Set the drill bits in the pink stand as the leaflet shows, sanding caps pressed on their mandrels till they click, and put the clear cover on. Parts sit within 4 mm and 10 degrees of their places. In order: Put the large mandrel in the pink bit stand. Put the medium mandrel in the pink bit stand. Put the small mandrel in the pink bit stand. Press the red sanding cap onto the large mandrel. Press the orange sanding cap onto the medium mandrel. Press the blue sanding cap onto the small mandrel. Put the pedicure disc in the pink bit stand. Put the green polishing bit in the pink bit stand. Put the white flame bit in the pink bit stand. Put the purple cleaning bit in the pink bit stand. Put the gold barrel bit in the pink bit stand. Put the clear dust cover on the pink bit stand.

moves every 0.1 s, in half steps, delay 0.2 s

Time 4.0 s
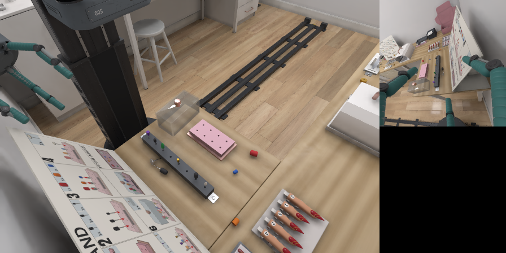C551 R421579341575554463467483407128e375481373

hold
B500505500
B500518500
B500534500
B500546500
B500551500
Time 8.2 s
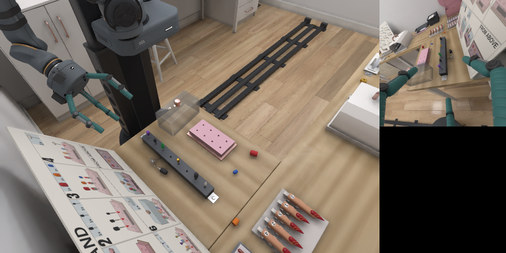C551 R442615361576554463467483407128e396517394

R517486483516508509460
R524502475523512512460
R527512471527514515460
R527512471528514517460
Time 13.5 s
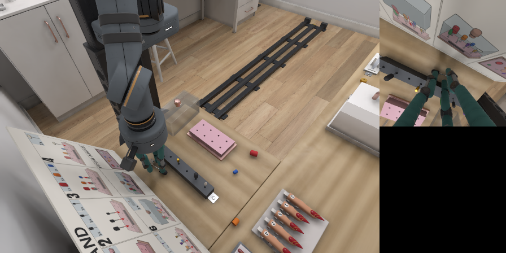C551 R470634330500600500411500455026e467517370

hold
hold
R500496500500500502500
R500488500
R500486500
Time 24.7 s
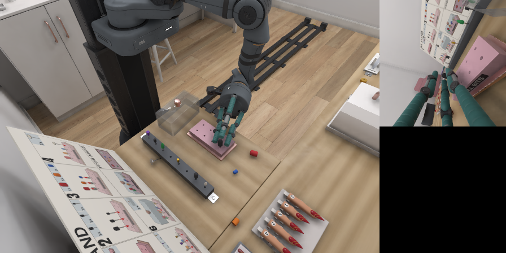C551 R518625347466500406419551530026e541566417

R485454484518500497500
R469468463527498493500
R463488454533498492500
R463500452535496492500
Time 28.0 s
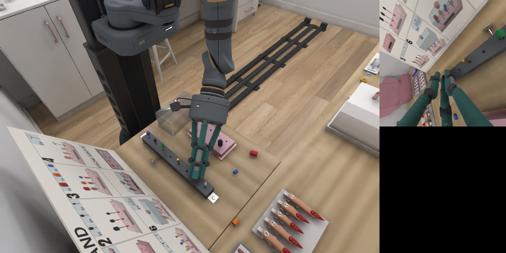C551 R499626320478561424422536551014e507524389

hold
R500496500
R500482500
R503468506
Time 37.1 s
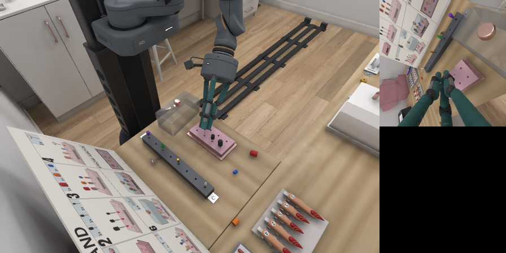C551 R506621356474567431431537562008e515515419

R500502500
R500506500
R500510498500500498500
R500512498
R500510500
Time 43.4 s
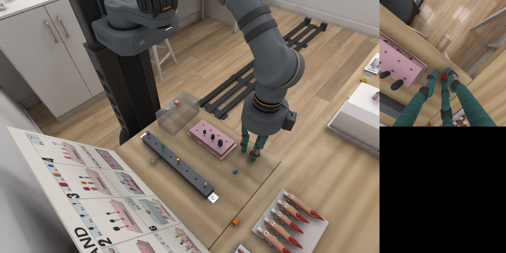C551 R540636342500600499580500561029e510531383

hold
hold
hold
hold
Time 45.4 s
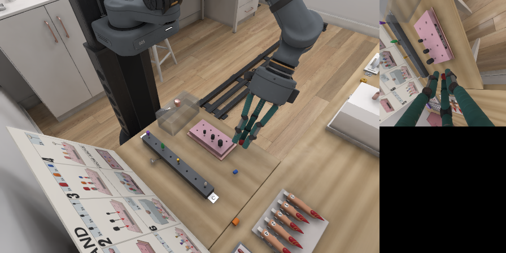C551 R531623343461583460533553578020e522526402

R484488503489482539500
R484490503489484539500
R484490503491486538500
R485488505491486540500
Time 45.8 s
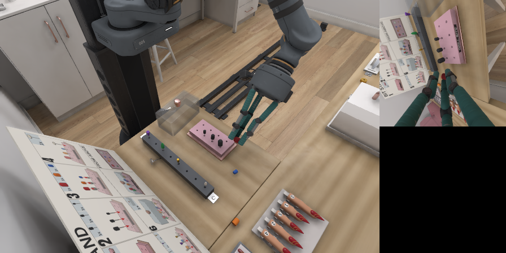C551 R527620344447566446505566575020e529531407

R485488505491486540500
R485488505491488540500
R482488503493490540500
R484488503493492542500
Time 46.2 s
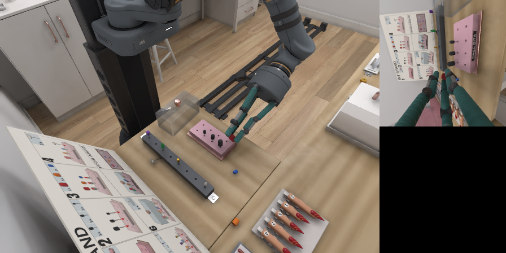C551 R524617344437544436478568569020e535539410

R485488505493494542500
R485488505493496542500
R484490503495496540500
R486502502496498533500
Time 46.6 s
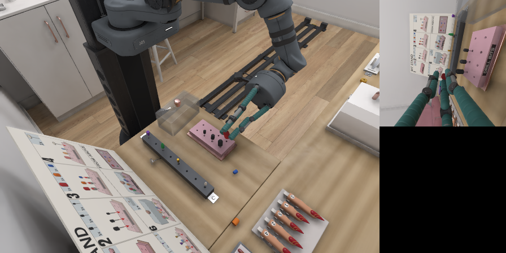C551 R521614345431521430454561564020e539550412

R490516502496498525500
R494522503497498517500
R498520502
R500514500500500502500
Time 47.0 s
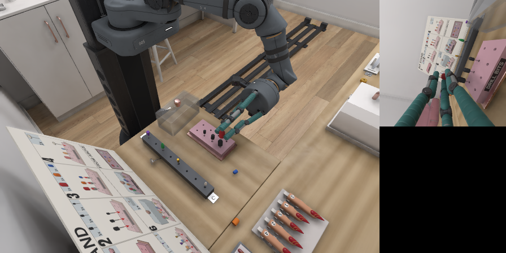C551 R518616346430502429440551561020e541563412

hold
hold
hold
hold
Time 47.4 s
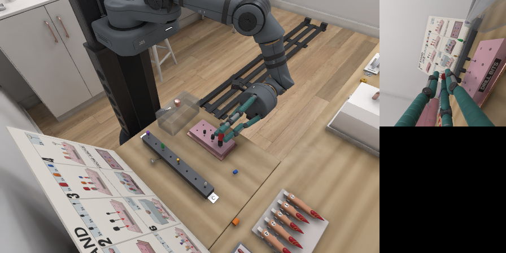C551 R518618346430501429439550561020e541568412

R500502500
R500508500
R498510500502500500500
R500510500
R500510502
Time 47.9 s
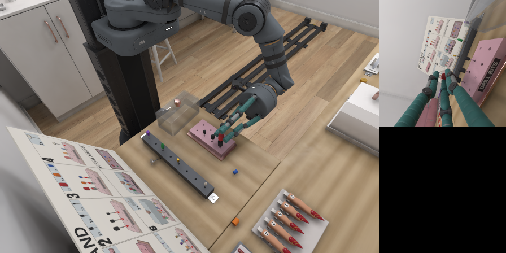C551 R518619346430501429439550561020e541569412

R500510502
R500510500
R500510500
R502510500
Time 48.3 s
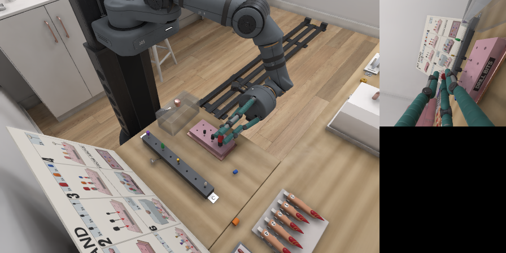C551 R518621346430501429439550562020e541571412

R502510500
R502510500
R500510500
R500510500
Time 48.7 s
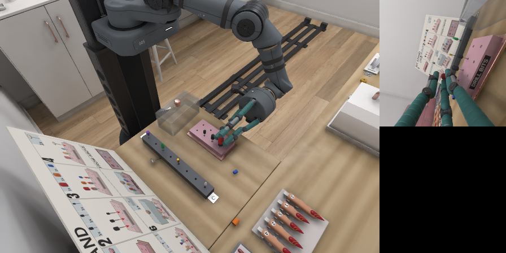C551 R518623346430501429439550562020e540573412

R500510500
R502508500
R502508500
R500510500
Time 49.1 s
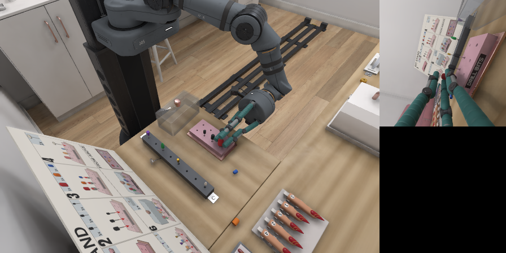C551 R518625346430501429439550562020e540576413

R500512500
hold
R500502498502500500500
hold
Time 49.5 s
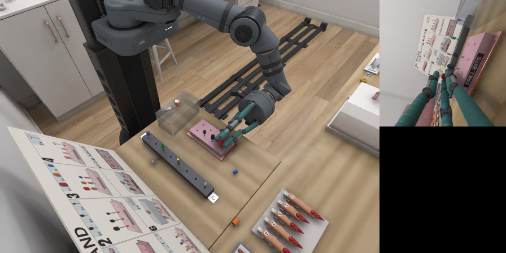C551 R519626346430500429439550561020e540578413

hold
hold
hold
hold
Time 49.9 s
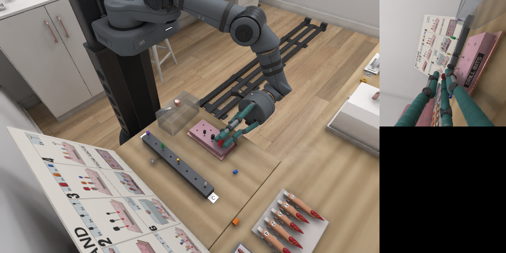C551 R519626346430501429439550561020e540577413

R500500500
hold
hold
hold
R500502500500500500510
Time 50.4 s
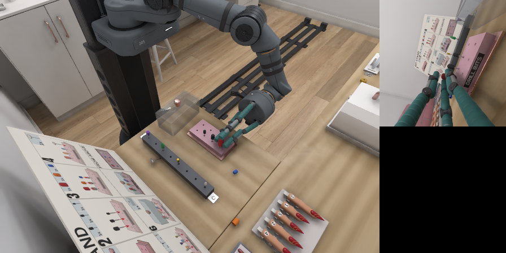C551 R519626346430501429439550561020e540576413

R500502500500500500504
hold
hold
hold
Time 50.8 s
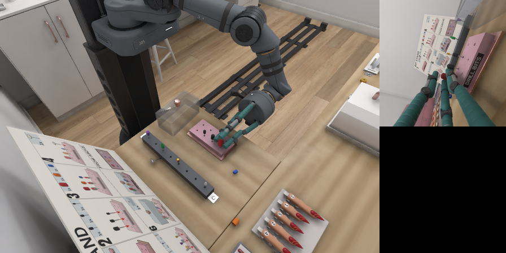C551 R519626346430501429439550561024e540577413

hold
R512488512
R524472520500500498500
R519446515498500490500
R506430497495500481500
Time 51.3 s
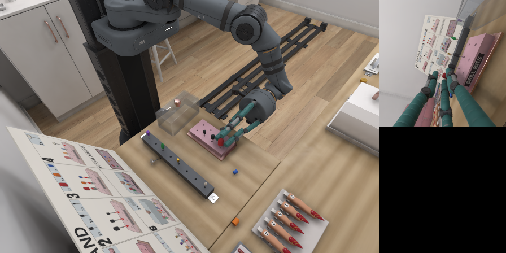C551 R520624348430501429439550561024e540576413

R498448478486500466500
R497478470479502451500
R498498468480504445500
R500504467480506443500
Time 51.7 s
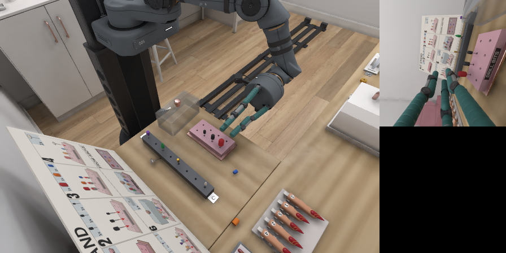C551 R522613346432510428450566557024e542559414

R498506468479510441500
R500506467481512440500
R500506467482514442500
R500506467482516444500
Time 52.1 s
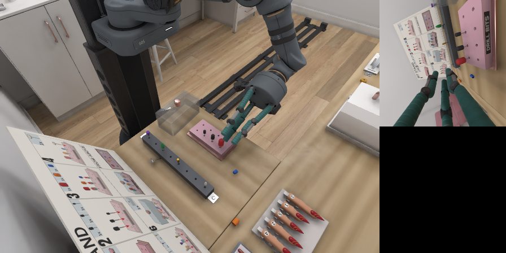C551 R522614339436529429488588546024e538547409

R500506467484518444500
R500506467486520444500
R500506467486522444500
R498506468488524445500
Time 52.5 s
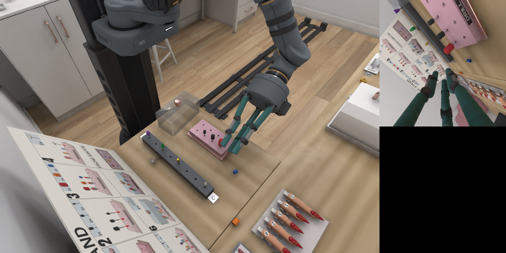C551 R522615332443546432532589533024e532538404

R500506467490526445500
R500504467490530447500
R501504469491532449500
R501506469493532448500
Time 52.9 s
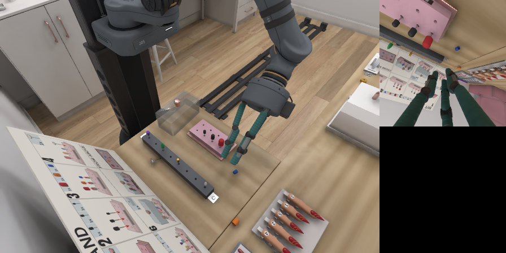C551 R522617325453562437571569516024e524531399

R500504467495534448500
R498504468497536452500
R503506469499538451500
R501506469500540453500
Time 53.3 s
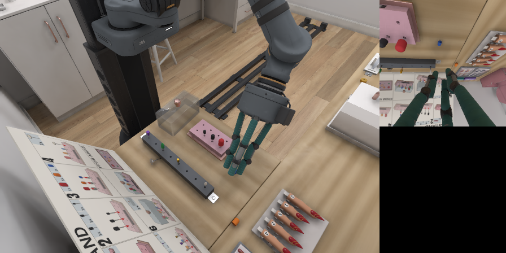C551 R522617318464575445592537491024e517526393

R500504467502540455500
R500504467504542457500
R501506469505544459500
R501506469507544460500
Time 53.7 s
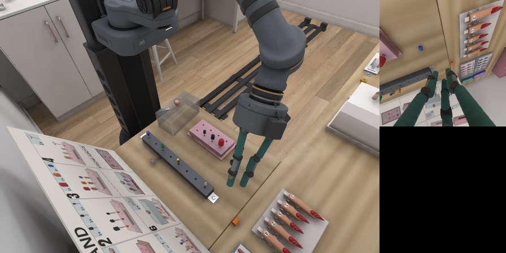C551 R523619311477586455592505461024e509526386

R501506469509546462500
R501504469511546461500
R501506469512546463500
R501508469514548465500
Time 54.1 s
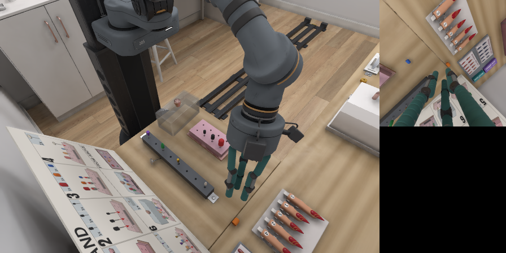C551 R523620305488593466574486435024e502529377

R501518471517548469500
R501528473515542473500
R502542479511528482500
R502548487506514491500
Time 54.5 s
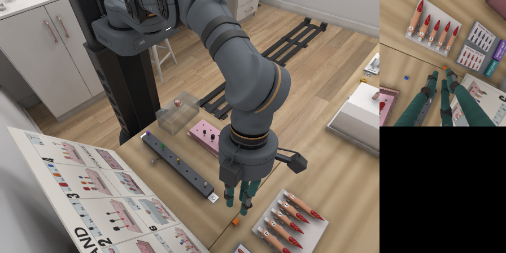C551 R523622298503598480537480409024e495539366

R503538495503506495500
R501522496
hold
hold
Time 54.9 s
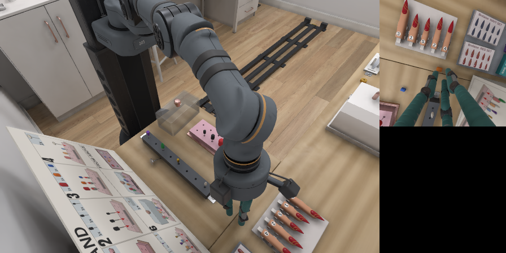C551 R524631296508598484525483405024e492551360

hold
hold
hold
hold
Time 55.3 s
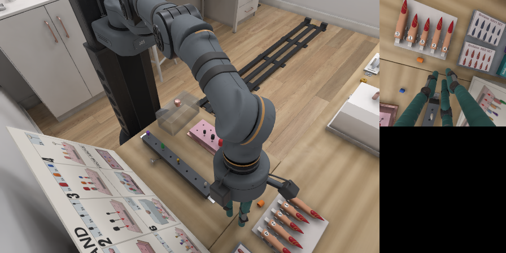C551 R524631295508598484526482405024e492552360

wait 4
R517498515502504500500
R536494530502508498500
R557490545504510497500
R564490553506512497500
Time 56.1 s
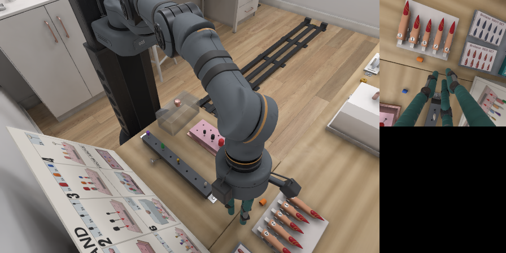C551 R526631298508598484524483404024e493551361

R559498548506512497500
R543504535506510497500
R526510520504506499500
R511512504
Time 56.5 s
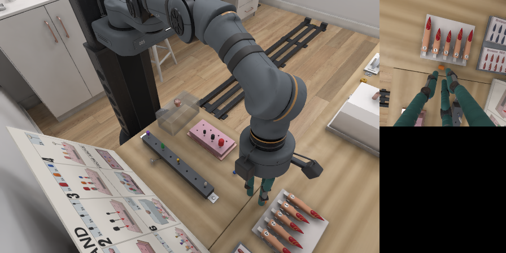C551 R539630308509599487515486402024e501547367

R502510500
hold
hold
hold
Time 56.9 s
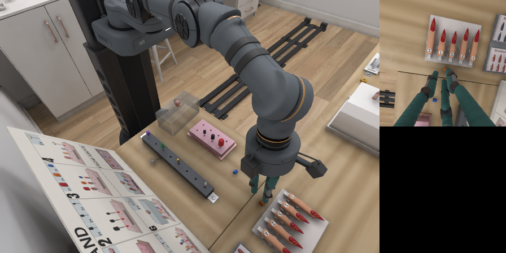C551 R541632310509599488513487402024e503550368

R500502500
R500506500500498498500
R500508500
R502506498
R502506498
